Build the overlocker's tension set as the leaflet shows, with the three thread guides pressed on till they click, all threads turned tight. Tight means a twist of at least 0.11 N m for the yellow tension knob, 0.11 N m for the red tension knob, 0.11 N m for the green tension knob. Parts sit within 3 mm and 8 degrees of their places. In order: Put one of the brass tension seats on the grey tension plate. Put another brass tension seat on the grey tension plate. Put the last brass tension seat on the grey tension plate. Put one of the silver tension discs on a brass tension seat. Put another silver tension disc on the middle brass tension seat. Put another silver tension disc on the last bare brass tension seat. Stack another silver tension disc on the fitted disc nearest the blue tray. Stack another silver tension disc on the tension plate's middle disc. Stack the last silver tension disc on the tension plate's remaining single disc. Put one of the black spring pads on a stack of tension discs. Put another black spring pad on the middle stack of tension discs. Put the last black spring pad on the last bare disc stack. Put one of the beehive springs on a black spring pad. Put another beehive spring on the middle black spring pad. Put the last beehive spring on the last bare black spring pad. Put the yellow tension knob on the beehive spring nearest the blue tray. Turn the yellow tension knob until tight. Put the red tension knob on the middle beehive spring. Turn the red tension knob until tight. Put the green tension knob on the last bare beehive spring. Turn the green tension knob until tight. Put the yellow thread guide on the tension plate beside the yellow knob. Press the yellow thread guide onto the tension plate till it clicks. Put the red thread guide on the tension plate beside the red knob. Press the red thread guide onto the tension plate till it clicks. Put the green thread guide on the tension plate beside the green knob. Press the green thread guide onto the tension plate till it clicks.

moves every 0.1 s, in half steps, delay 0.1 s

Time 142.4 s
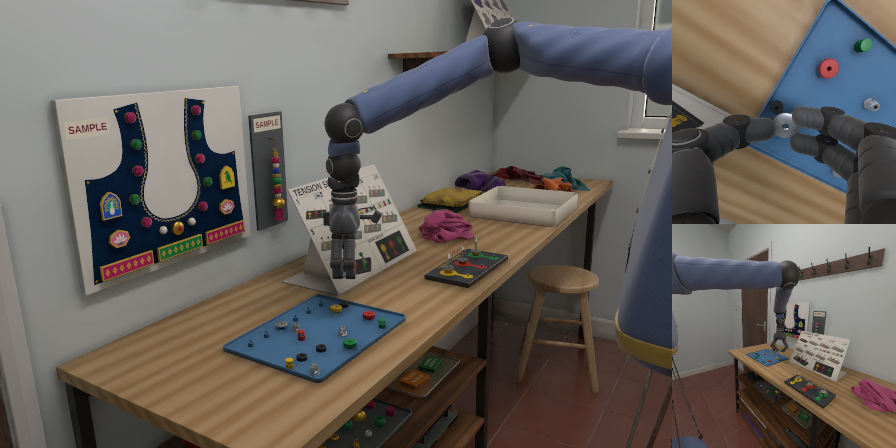C515 R503621587499600500487500401015t500480658i515517660m485517660e603493613

R587498565500518498500
R587498565500518498500
R587496567500518500500
R587496567500518500500e588504525
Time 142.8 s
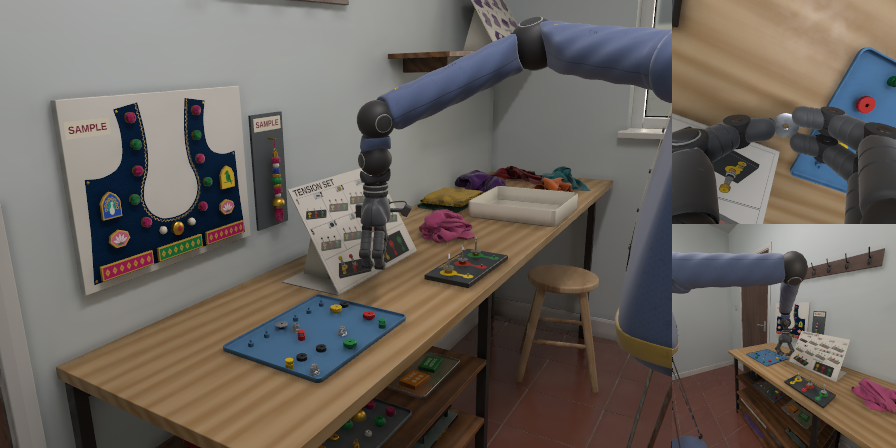C515 R524621604500600500472500404015t500480658i515517660m485517660e622493621

R587496565500518498500e587502521
R585496565502518498500e581504517
R587498567502516498500e585506515
R587496565500514500500e583506511
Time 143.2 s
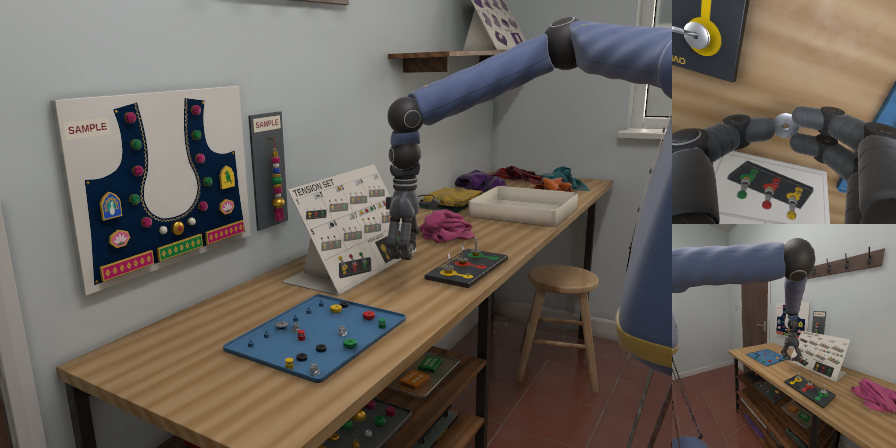C515 R541621618500600500460500408015t500480658i515517660m485517660e643493626

R587496565500514500500
R587496565500514498500t500502499i500497498
R585496565500514498500
R583498563500512500500e574506500
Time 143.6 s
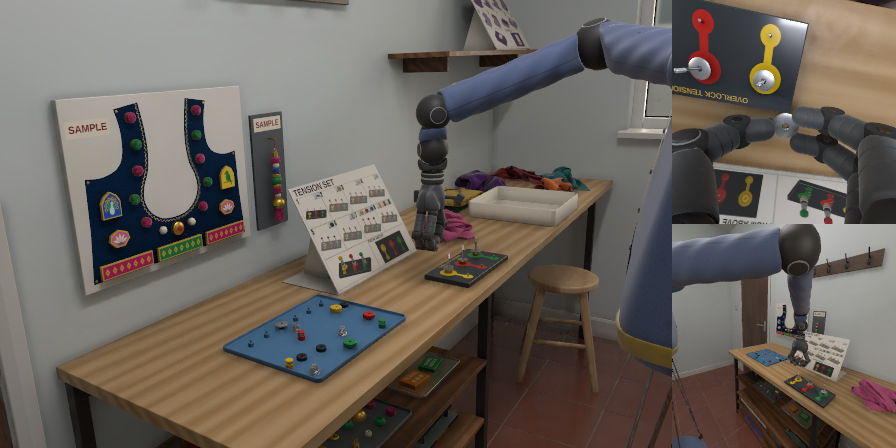C515 R560621633499600500450500413015t500480658i515517660m485517660e663494628

R577498561502510500500
R566496552502508498500
R555500539500506498500
R538504527500504500500
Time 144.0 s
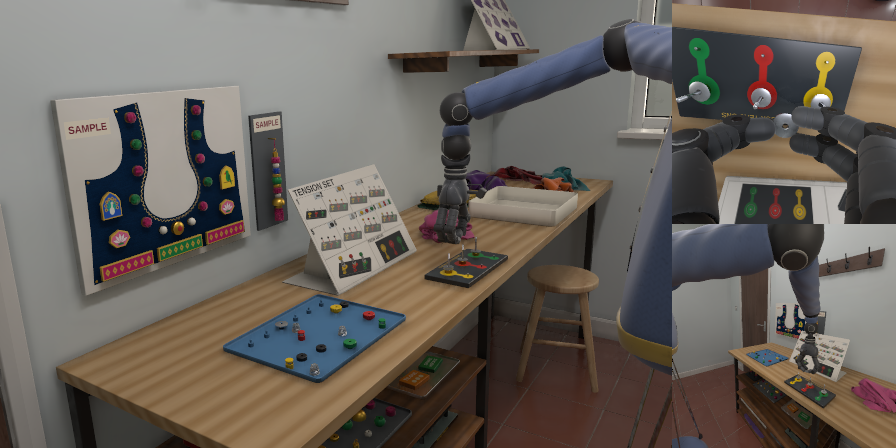C515 R580621648500600500442500418014t500480658i515517660m485517660e678495628

R525506516
R509502507502502498500
R502498500
hold
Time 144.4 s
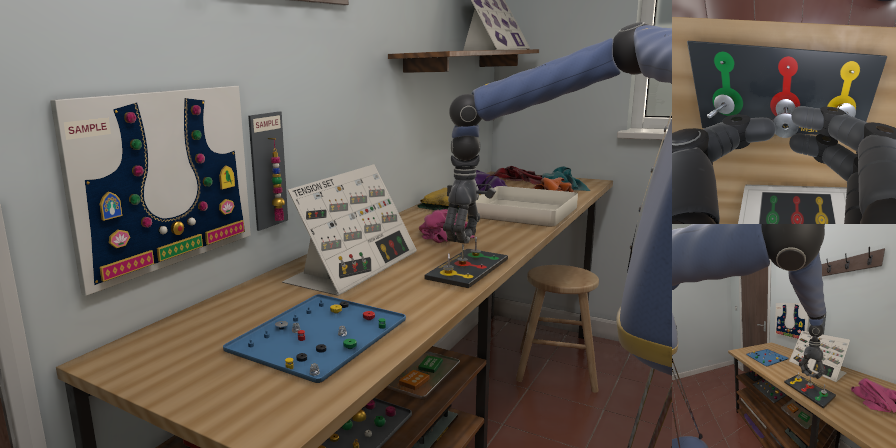C515 R586623653500600500441499419014t500480658i515517660m485517660e683497628

hold
hold
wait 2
R498496496
hold
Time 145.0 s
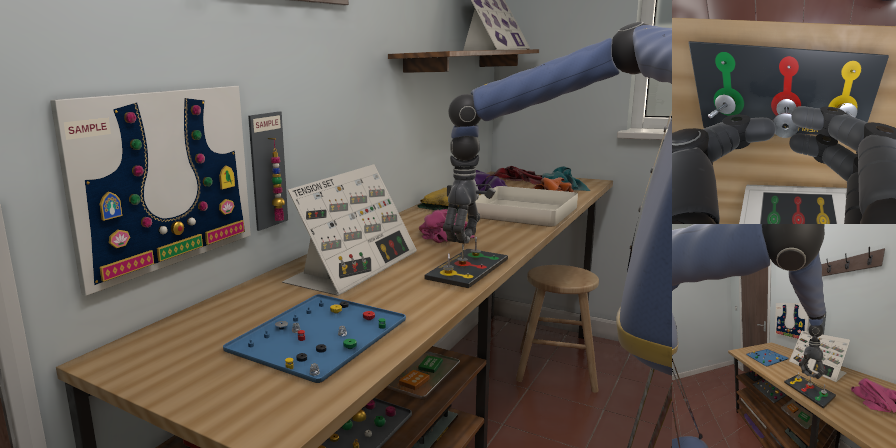C515 R586623653500600500440500420014t500480658i515517660m485517660e683497628

hold
hold
R500502496
R500508496
R500510496
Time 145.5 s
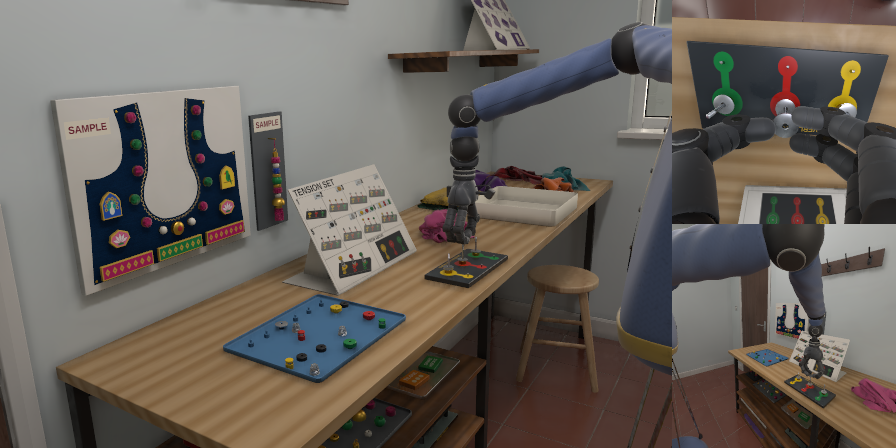C515 R586624653500600500440500420014t500480658i515517660m485517660e683497628

R500508498
R502506498
R502506496
R500512496e494504502
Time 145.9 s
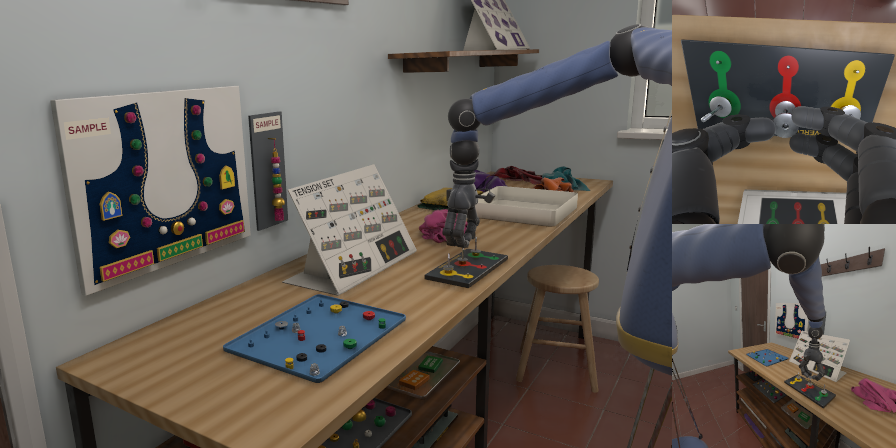C515 R586626653500600500440500420014t500480658i515517660m485517660e682498628

R500518498e494504502
R500522498
R500526496
R500522498
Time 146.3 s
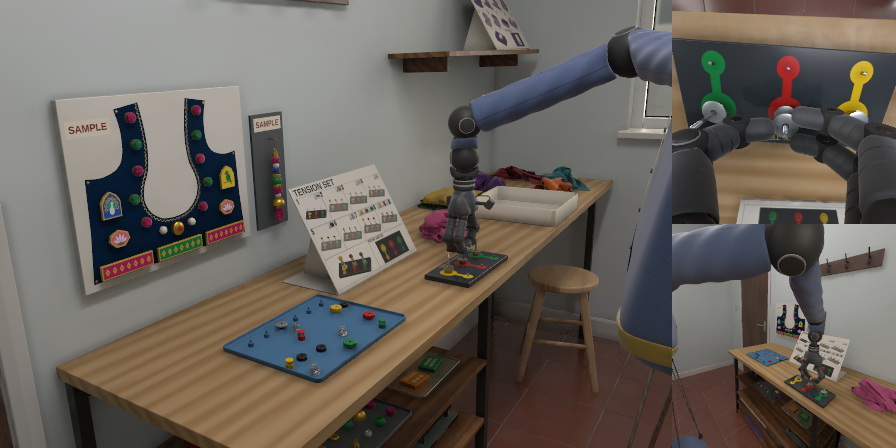C515 R586631653501600500440500420014t500480658i515517660m485517660e681499628

R500518498
R500514498500500502500
R500508496
R502502496
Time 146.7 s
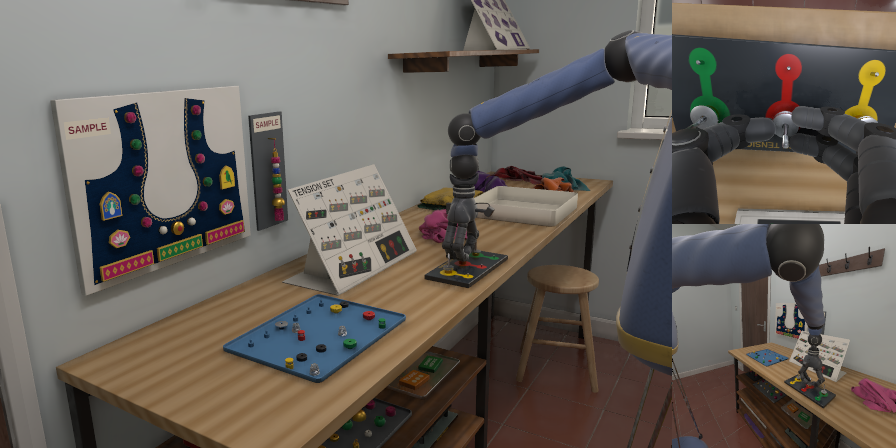C515 R585636653500600500440500420014t500480658i515517660m485517660e680501628

hold
hold
hold
Rt500502499i500498499m500499500
Rt500501500i500499500
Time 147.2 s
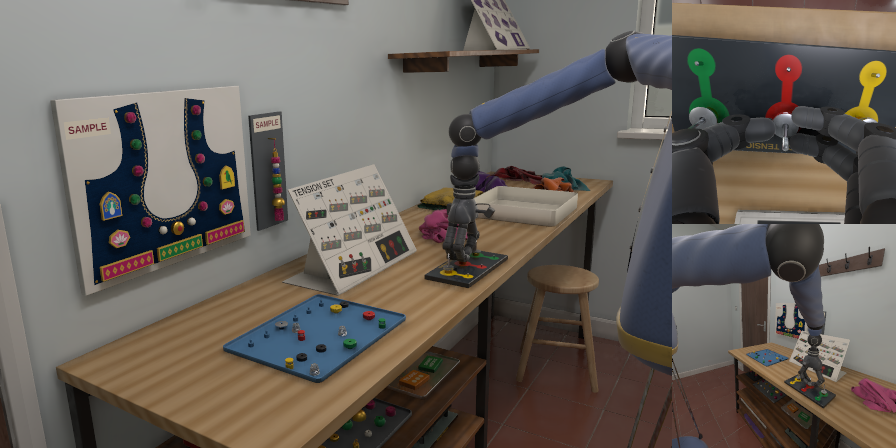C515 R586636653500600500440500420014t500480658i515517660m485517660e680502628

Rt500499500i500501500m500501500
Rt500497500i500503500m500503500
Rt500496500i500504500m500504500
Rt500494500i500507500m500507500
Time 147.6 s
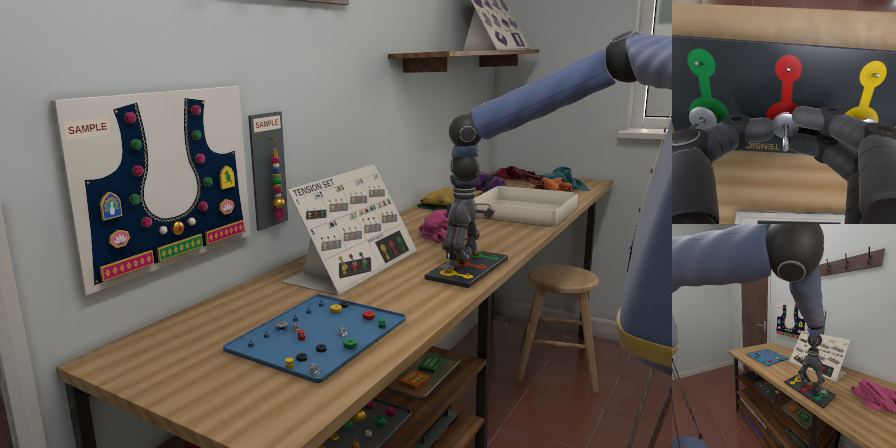C515 R586636653500600500440500420016t500479658i515518660m485518660e680502628

R500496498t500496500m500507500
Rm500505500
Rm500502500
hold
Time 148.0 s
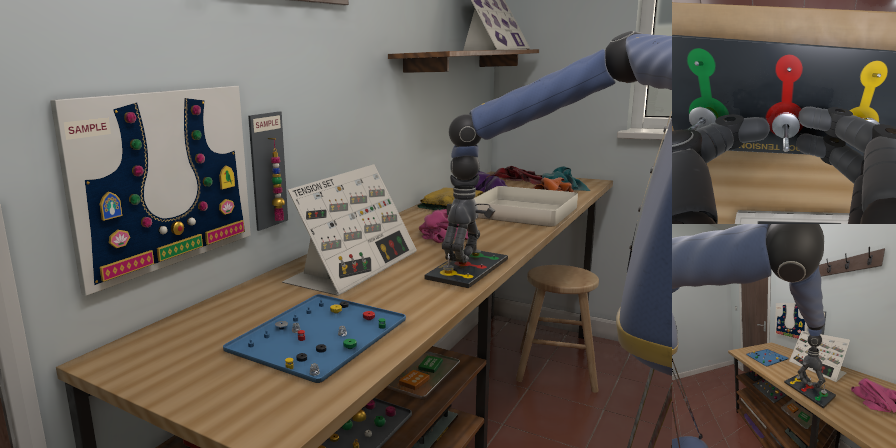C515 R586636653500600500440500420028t500474658i515524660m485524660e680502628

R500492498
R500478498
R500462496
R500446496
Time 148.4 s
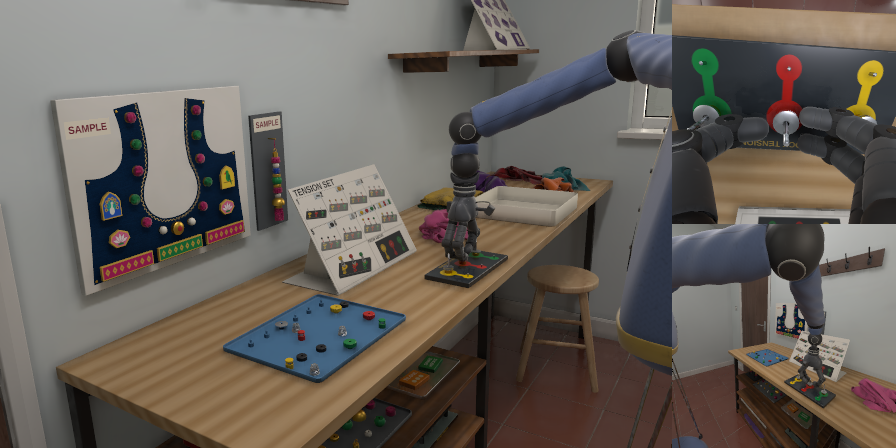C515 R586633653500600500440500420029t500473658i515524660m485525660e681501628

R498440496e502478498
R495444494e498476498
R483454487
R468466473500504498500
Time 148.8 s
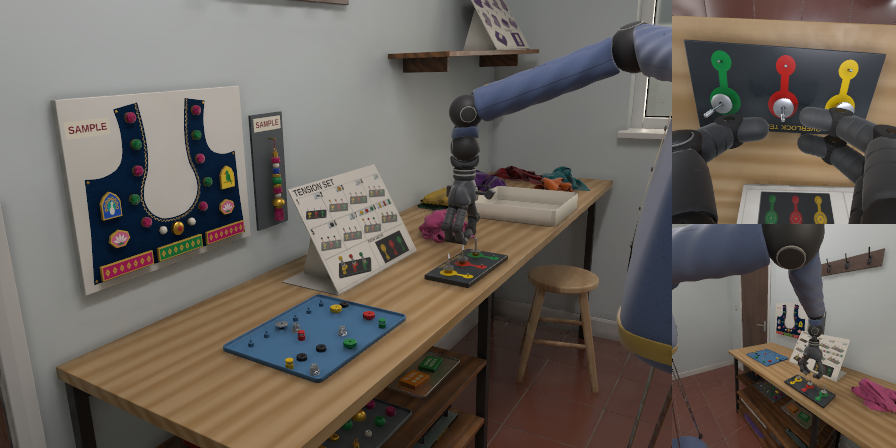C515 R585623652499600500440500420029t500473658i515524660m485525660e683496628

R451476460500506498500
R436484447500506500500
R427490440500508500500e434492503
R419492435500510500500
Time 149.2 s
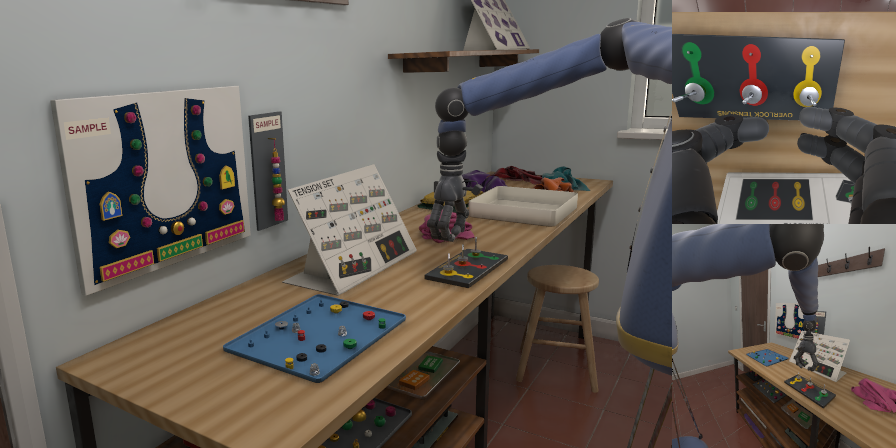C515 R575618645500600500438500422029t500473658i515524660m485525660e675494628

R415492433500512500500
R417496433500514500500
R417498433500514500500e416500495
R417498433500514502500e412500491
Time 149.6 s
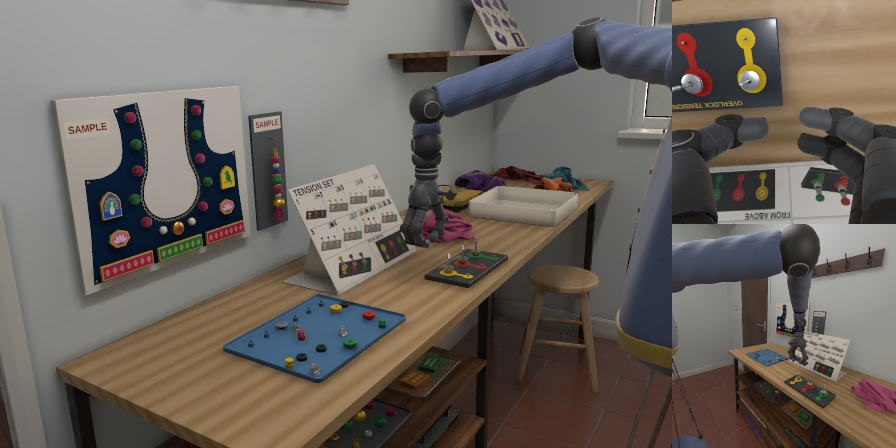C515 R557617631500600501431501428029t500473658i515524660m485525660e657493628

R417496433500514502500
R417496433500514502500
R415496435500514500500
R417498435500516500500e413508481
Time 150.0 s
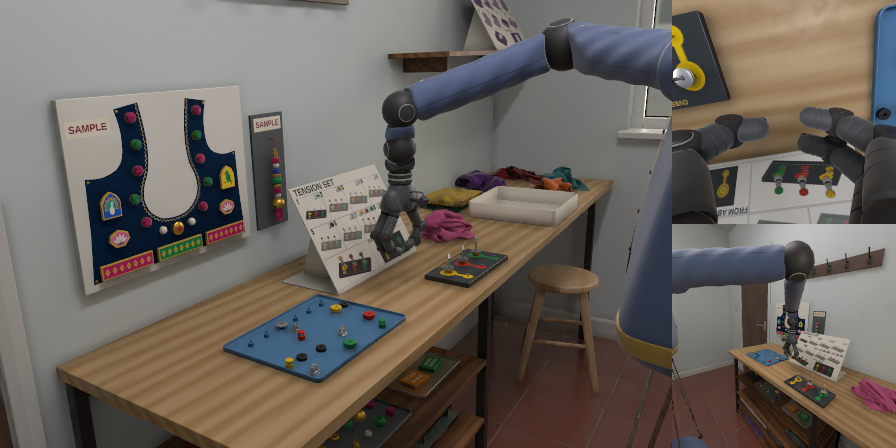C515 R536617615500600501422500437029t500473658i515524660m485525660e639493626

R417496433500516502500e414506477
R417496433500516502500e412510473
R417498433500516500500e414514471
R417496433500514502500e414514467
